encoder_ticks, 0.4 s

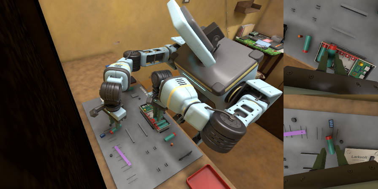R joints 129 4 -83 58 89 -98 35, 621 -21 880, 0 -1 -100, 31 -95 1, 28. L joints 140 15 -92 111 -81 99 -74, 426 44 889, 12 21 -97, 19 -96 -18, 17. Torso joints 285. Base. Camera 754 408 1483, -39 -62 -68, -87 49 5
3511,2096,1098,2705,3066,930,2451,28,3639,2219,996,3315,1122,3171,1204,17,285,0,0,2048

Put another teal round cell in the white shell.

3511,2097,1099,2707,3066,930,2452,28,3643,2185,983,3324,1125,3161,1148,0,285,0,0,2048
